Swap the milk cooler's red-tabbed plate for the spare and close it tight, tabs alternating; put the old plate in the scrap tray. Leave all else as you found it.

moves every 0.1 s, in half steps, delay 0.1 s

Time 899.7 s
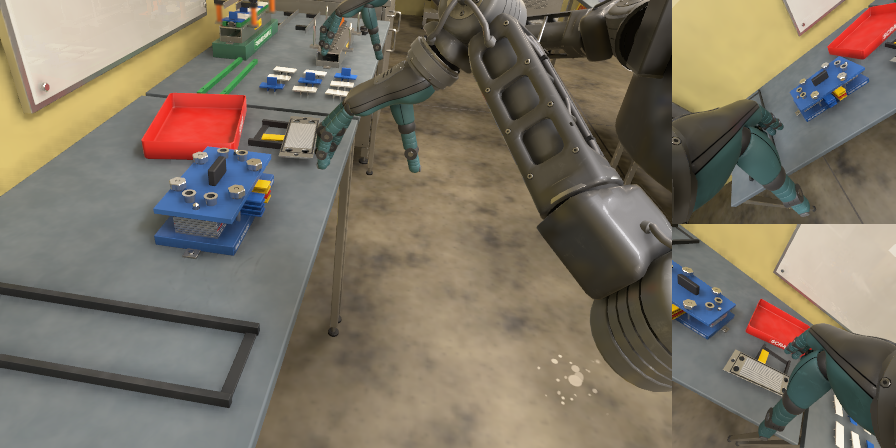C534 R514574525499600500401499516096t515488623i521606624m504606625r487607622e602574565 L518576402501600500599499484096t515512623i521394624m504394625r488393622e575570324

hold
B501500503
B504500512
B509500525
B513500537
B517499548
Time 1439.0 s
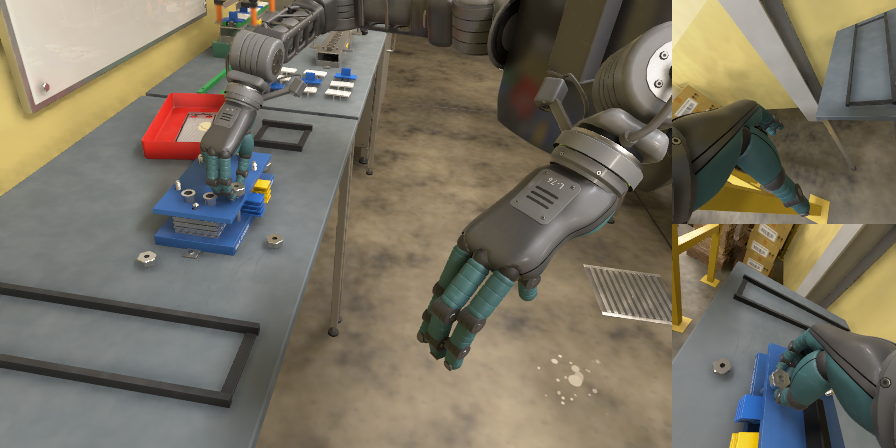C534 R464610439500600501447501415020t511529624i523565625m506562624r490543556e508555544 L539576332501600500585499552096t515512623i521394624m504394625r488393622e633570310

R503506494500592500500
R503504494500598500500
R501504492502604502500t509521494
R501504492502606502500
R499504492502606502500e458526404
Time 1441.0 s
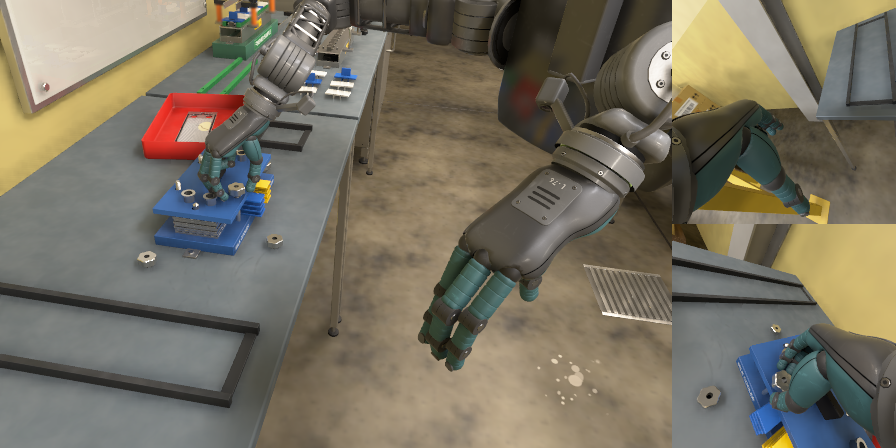C534 R464610439500600501416500446033t515522624i523570625m505570625r490541565e505553541 L539576331501600500585499552096t515512623i521394624m504394625r488393622e633570310

R501502494498420498500e505492509
R502502496498422498500m502505502
R498502500500424498500m501506502
R498500500500422500500m501502500
R498498498498418500500m500500499
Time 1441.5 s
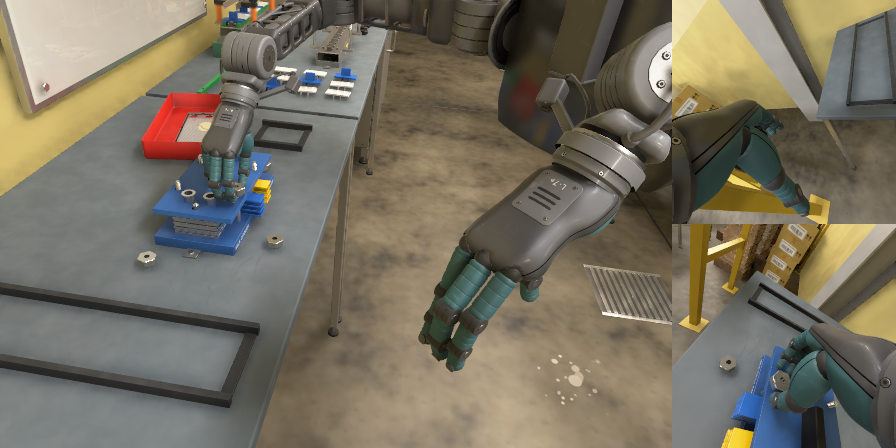C534 R464610439500600500474500403035t515522624i524571625m507572626r490541566e507552543 L539576331501600500585499553096t515512623i521394624m504394625r488393622e633570310

R500500498498414500500
R500500498500406500500m499499500
R500498500500398500500t500505500i500496500m499496500e459508424
R500498498498394500500
R500498498498398500500i500496500m500495500
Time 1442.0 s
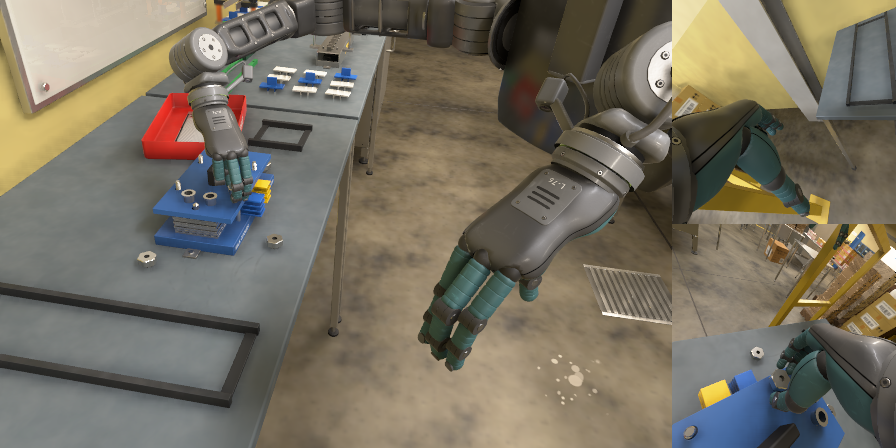C534 R464610439500600500553500415033t515523624i524571625m506571625r490541566e499555530 L539576331501600500585499553096t515512623i521394624m504394625r488393622e633570310

R500500500500432500500t500504500i500496500m500496500
Rt500504500i499500500m500496500
R500500504502496502500t500499500m500495500
Rm500496500
R500502500502504500500t501505499i500497499m500499499
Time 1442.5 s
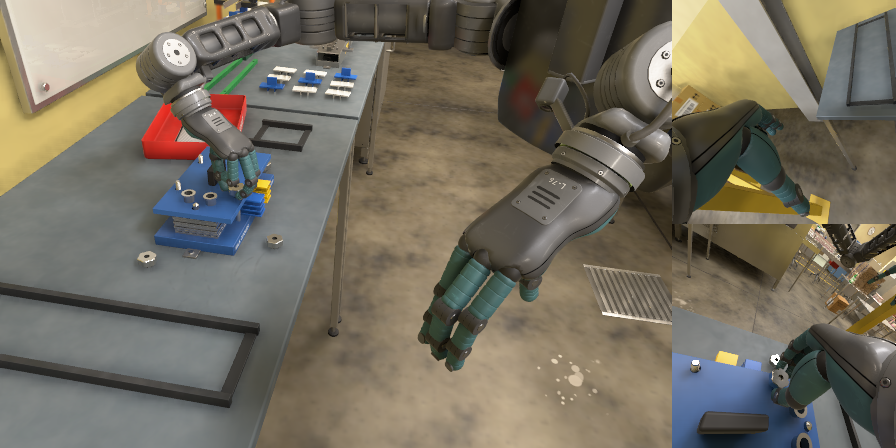C534 R464610438500600500587499451025t515527625i523569625m506565625r490541566e494556518 L539576331501600500585499552096t515512623i521394624m504394625r488393622e633570310

R498502502502538500500t501514497i500493499m500496498r500500498e512494535
R498502504502578502500t501516496i500492498m500495497r500500497
R502502504500600500500t502515496m500494498
R502502502500606500500t504515496i498491498m500493498r500500497e543488588
R502502502500600500500t505517495i498490498m500493497r500500497
